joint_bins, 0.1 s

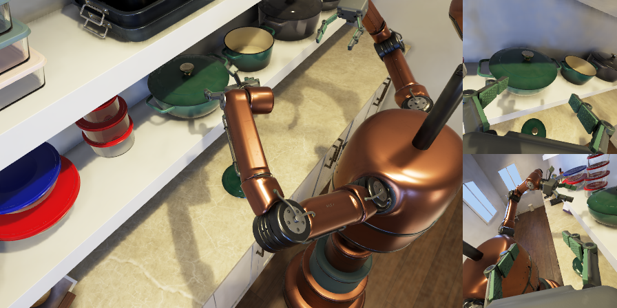R joints 73 68 -18 93 -37 86 -26, 389 -143 1708, -10 90 -42, 99 6 -11, 107. L joints 123 92 -95 105 -73 43 15, 595 212 1635, 78 -41 -47, -46 -89 0, 138. Torso joints 650. Camera 9 884 2357, 41 -48 -78, -78 -63 -2

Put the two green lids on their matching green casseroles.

121 127 126 135 121 122 126 156 128 128 128 128 128 128 128 255 128
